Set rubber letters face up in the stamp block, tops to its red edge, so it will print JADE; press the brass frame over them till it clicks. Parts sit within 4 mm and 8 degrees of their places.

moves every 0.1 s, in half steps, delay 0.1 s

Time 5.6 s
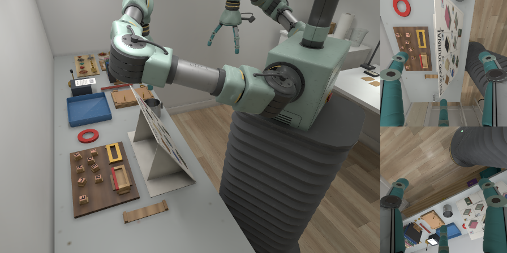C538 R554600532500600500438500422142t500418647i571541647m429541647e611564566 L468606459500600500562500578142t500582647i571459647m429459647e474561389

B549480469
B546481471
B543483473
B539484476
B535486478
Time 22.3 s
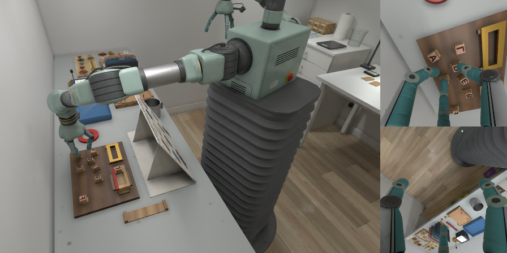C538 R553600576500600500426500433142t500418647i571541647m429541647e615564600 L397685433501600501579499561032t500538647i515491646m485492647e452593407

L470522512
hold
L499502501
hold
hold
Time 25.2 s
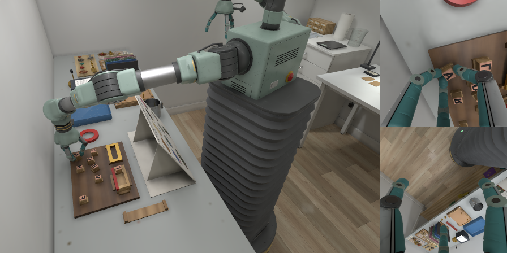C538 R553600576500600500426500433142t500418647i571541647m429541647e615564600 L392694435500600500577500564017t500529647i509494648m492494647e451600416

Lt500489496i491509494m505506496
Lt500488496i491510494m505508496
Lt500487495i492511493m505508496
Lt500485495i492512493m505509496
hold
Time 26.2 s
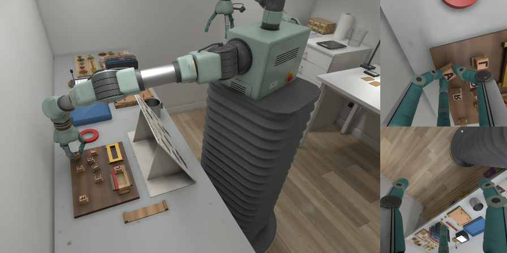C538 R553600576500600500426500433142t500418647i571541647m429541647e615564600 L392689435500600500577500564013t500528647i505496646m493496647e451597413

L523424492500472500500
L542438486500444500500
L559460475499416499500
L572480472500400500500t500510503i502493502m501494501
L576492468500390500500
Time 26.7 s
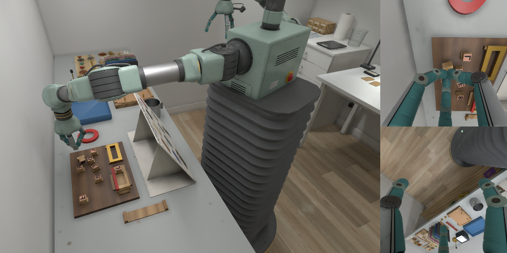C538 R553600576500600500426500433142t500418647i571541647m429541647e615564600 L400678432500600500547501588005t500518644i505503644m493502646e456589400

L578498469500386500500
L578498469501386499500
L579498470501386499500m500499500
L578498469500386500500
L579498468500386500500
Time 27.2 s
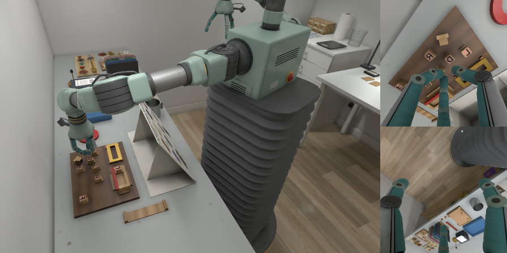C538 R553600576500600500426500433142t500418647i571541647m429541647e615564600 L415678426500600500468500595013t500527647i507496646m492496647e465589384

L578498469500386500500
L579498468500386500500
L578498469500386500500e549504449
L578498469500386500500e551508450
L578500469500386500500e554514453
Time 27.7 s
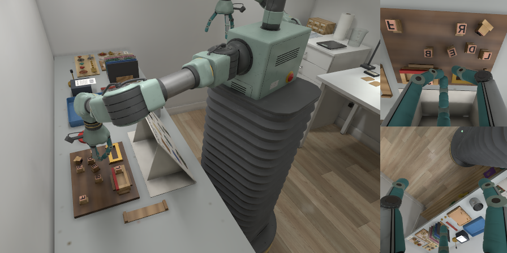C538 R553600576500600500426500433142t500418647i571541647m429541647e615564600 L431679419500600500409500542013t500527647i507496646m492496647e475589373

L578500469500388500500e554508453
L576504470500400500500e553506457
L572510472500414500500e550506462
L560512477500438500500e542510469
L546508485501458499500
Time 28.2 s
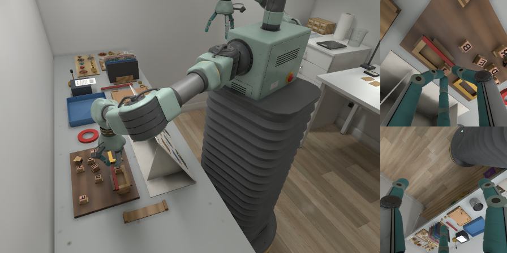C538 R553600575500600500426500433142t500418647i571541647m429541647e615564600 L446680413499600500404499472013t500527647i507496646m492496647e486591363

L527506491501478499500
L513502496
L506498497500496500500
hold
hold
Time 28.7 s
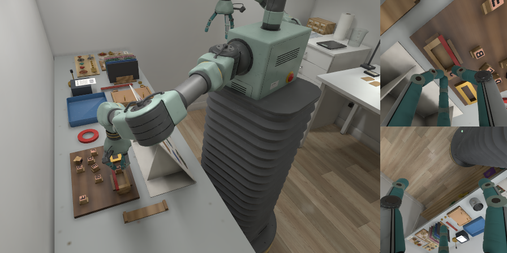C538 R553600576500600500426500433142t500418647i571541647m429541647e615564600 L449681412500600500406500465013t500527647i507496646m492496647e489592362

L503498500
hold
Lt500502500i507496500m493496500
hold
Li516490506m493496499
Li516490505m493496499
Li516490505m492495500
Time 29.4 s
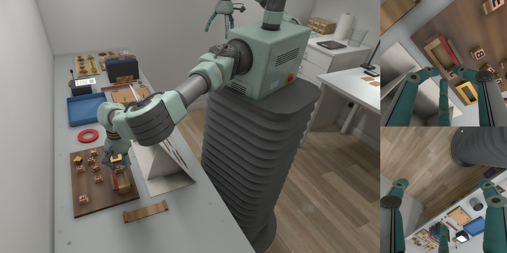C538 R553600576500600500426500433142t500418647i571541647m429541647e615564600 L449682412500600500406500465031t500529647i521488651m485492646e489592362

Li517490503m491494501
Li517490502
Li517490500
Li518490499m498499500
Li518490498
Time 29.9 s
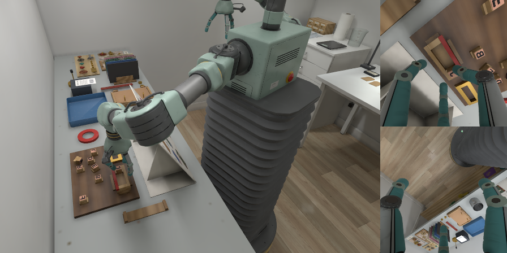C538 R553600576500600500426500433142t500418647i571541647m429541647e615564600 L449682412500600500406500465057t500529647i546473653m476486647e489592362

Li517490496
Li517490495
Li514492495
hold
hold
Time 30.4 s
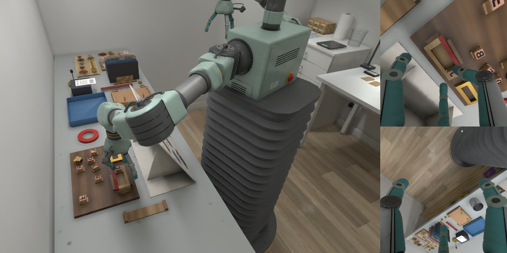C538 R553600575500600500426500433142t500418647i571541647m429541647e615564600 L449682412500600500406500465076t500529647i569460647m475486647e489592362

hold
L501496499
L501498499
hold
L501498499
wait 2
L483496508500494500500
L460496518500486500500
